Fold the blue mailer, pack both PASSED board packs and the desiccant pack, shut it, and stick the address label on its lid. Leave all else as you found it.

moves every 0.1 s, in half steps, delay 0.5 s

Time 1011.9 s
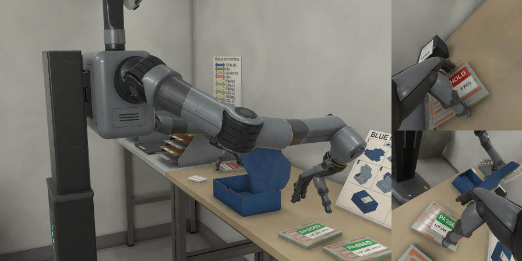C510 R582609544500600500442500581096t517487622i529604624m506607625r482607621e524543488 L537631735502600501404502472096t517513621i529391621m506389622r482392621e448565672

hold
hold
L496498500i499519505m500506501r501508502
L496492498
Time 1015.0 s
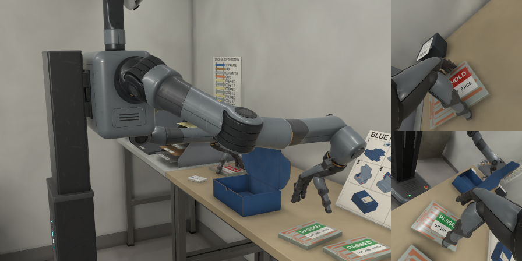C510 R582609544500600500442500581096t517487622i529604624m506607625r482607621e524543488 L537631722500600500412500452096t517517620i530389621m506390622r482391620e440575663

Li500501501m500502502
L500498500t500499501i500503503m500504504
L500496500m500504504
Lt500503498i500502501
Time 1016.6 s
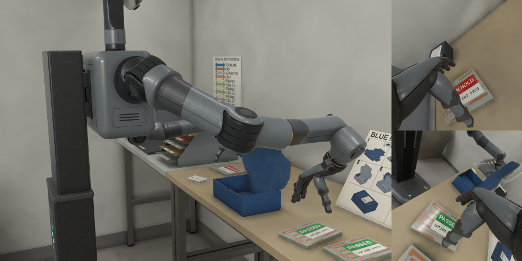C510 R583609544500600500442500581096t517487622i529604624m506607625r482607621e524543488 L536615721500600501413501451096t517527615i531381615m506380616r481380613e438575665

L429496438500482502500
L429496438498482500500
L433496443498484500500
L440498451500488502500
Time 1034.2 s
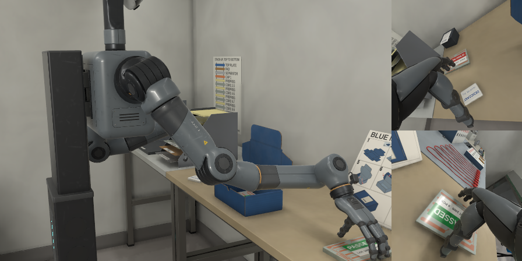C510 R610631518500600500544500410096t517474616i531619615m506621616r481620613e511573520 L499608691500600500430500429096t517527615i531381615m506380616r481380613e403585638

R498512500t500513506i500492504m500495502r501495503
R498506500t500521509i500489505m500493503
R498500500t500521508i500490504m500492503
R498500498t500520507i500492503
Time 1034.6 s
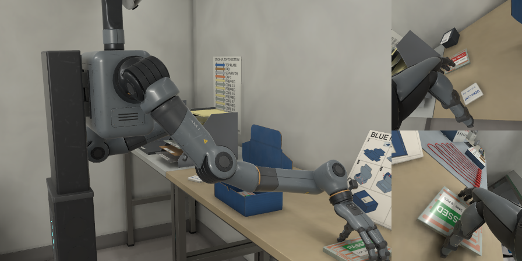C510 R610634518501600499544499410096t517474616i531619615m506622615r481620613e512573521 L499608691501600500430500429096t517527615i531381615m506380616r481380613e403585638

Rt501526504i499485506m500488506r501494504
R500504496498500500500i499485506r501491505
R498504496i499484505
R498506498t502522503i499482505m500490503r500496501
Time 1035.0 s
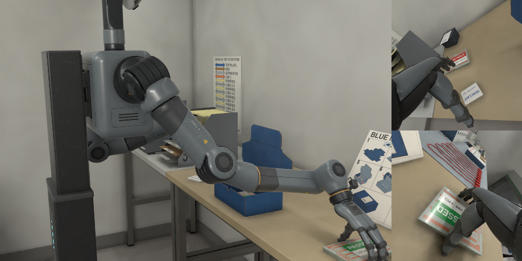C510 R610634519501600500544499410096t516478618i530613618m506619616r481617615e512573521 L499608691500600500430500429096t517527615i531381615m506380616r481380613e403585638

R498506498i499483505r500496501
Ri499484505m500493502
Rt502523504i499484505r500498501
hold
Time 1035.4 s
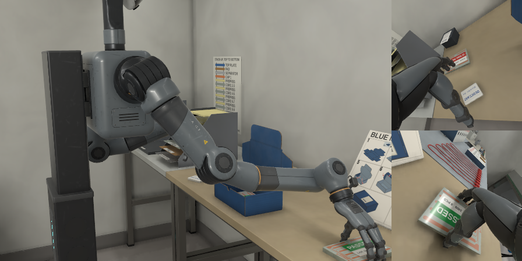C510 R610633519500600500544500410096t515487621i530610620m506614619r481613618e512573521 L499608691500600500430500429096t517527615i531381615m506380616r481380613e403585638

hold
Rr500496501
hold
hold
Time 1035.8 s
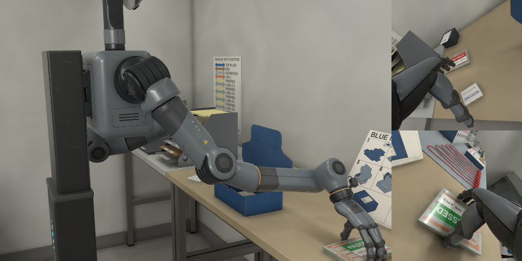C510 R611633518501600499545498410096t515487621i529609621m506611621r482610619e511573521 L499608691500600500430500429096t517527615i531381615m506380616r481380613e403585638

R498504498
Rt503523503i499481504m500494501r500496501
R498502498
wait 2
R498466498
R498426500e497500480
R498396504500496498500t499521503i499480506r500495502
R485390513500486498500
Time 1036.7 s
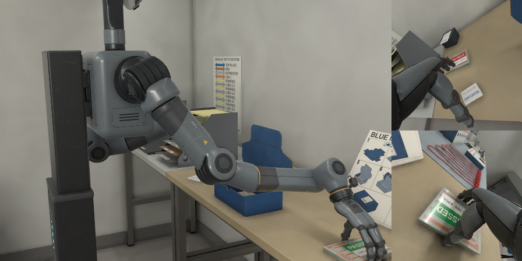C510 R610632518501600499545499411096t516489622i530611620m506611621r482611619e511573521 L499608691500600500430500429096t517527615i531381615m506380616r481380613e403585638

R469410526500472498500
R454440540502456498500
R446468545502450500500
R446482545500448498500t500523503i499481505m500496501r500494502
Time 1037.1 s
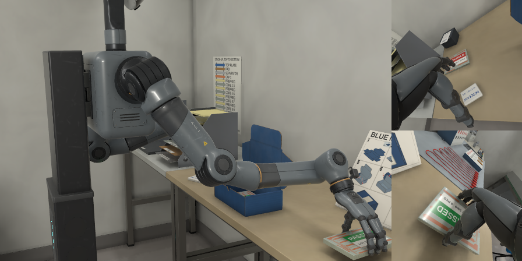C510 R610623519500600500545500411096t518489622i530611620m506611621r482611619e511573518 L500608690500600500430500429096t517527615i531381615m506380616r481380613e403585638

R446490547502448498500e444516457
R446492547502450498500e450510457
R446492547502448498500
R446492545502450498500i499480505
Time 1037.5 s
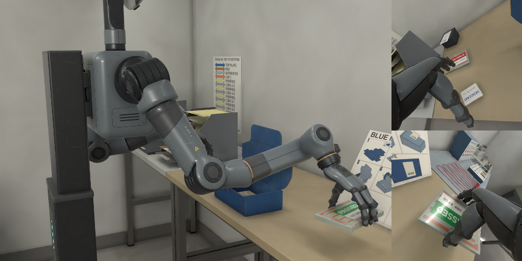C510 R603608525502600501565500424096t516488622i530611621m506611621r482610619e504577512 L499608691500600500430500429096t517527615i531381615m506380616r481380613e403585638

R446492547502450498500
R446492547502448498500
R448492547502448498500
R448492547502450496500e474486461
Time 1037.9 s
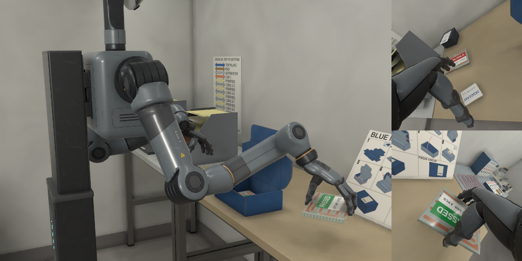C510 R591606536503600502589499455096t516488622i530611621m506611621r482611619e492581504 L499608690500600500430500429096t517527615i531381615m506380616r481380613e403585638

R443492553502450496500
R441494561502450498500
R438494575500456498500
R440494583500466496500i499480505m500497500r500493502
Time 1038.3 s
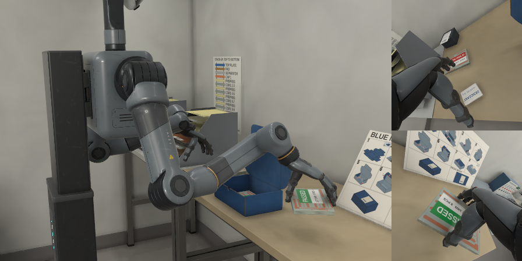C510 R579605546502600505600498492096t516488622i530611621m506611621r482611619e482581496 L499608691500600500430500429096t517527615i531381615m506380616r481380613e403585638

R443496593498478496500i499480505r500493502
R449496600498490496500i499480505r500493502
R453498600498500496500i499480505r500493502
R455498600498502496500i499480505r500493502
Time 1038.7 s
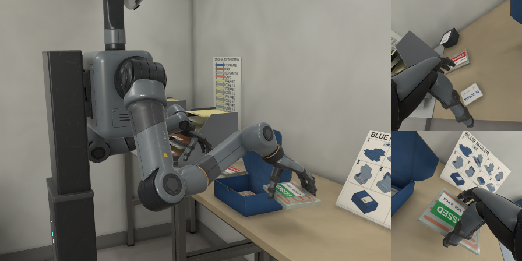C510 R567605559502600506595496529096t516488622i530611621m506611621r482611619e477578489 L499608690500600500430500429096t517527615i531381615m506380616r481380613e403585638

R457500602498502496500i499480505r500493502
R459502602498502494500i499480505r500493502
R467506602500502492500i499480505r500493502e515512571
R475510603504500490500i499480505r500493502e515508567
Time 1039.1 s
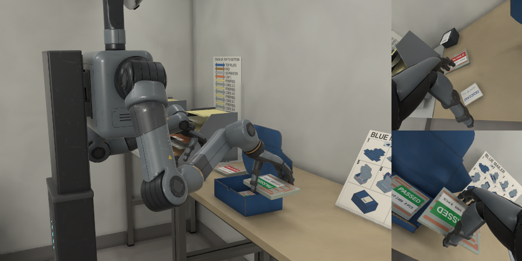C510 R555604579505600505590493542096t516488622i530611621m506611621r482610619e478581495 L499608691500600500430500429096t517527615i531381615m506380616r481380613e403585638

R481512591504500490500i499480505r500493502e511504559
R489510570504500492500i499480505r500493502e520496541
R494504538504500494500i499480505r500493502e519494517
R500500510i499480505r500493502
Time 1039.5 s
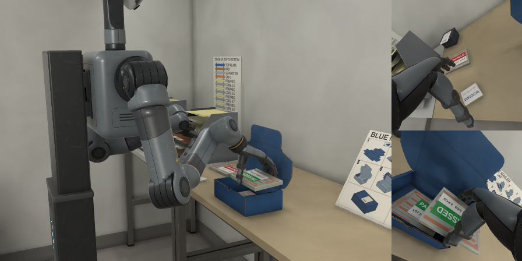C510 R546606601509600504591490541096t516488622i530611621m506611621r482610619e481585510 L499608691500600500430500429096t517527615i531381615m506380616r481380613e403585638

R500498498t501524503i499480505r500493502
Ri499480505r500493502
Ri499479505r500493502
Ri499479505r500493502
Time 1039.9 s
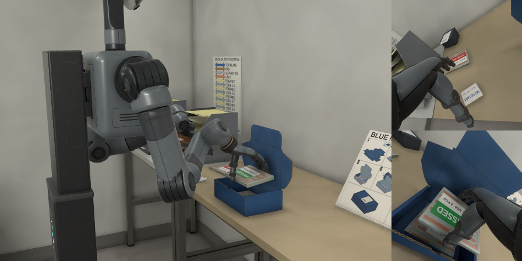C510 R543608619516599506590483540096t516488622i530611621m506611621r482610619e484586523 L499608691500600500430500429096t517527615i531381615m506380616r481380613e403585638

Ri499479505r500493502
R500496496i499479505r500493502
Ri499479505r500493502
Ri499479505r500492502
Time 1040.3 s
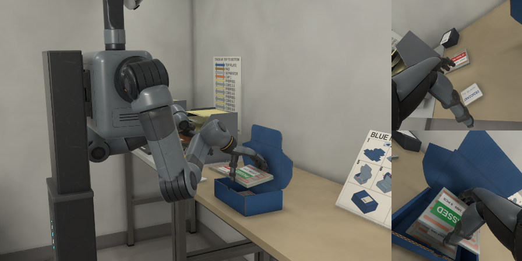C510 R543609620516598507590482540096t516488622i530611621m506611621r482610619e485586523 L499608691500600500430500429096t517527615i531381615m506380616r481380613e403585638

Ri499479505r500492502
Ri499479505r500493502
R498500504500500498500t500524503i499479505r499493502
R500508508502500492500i500479505r499493502
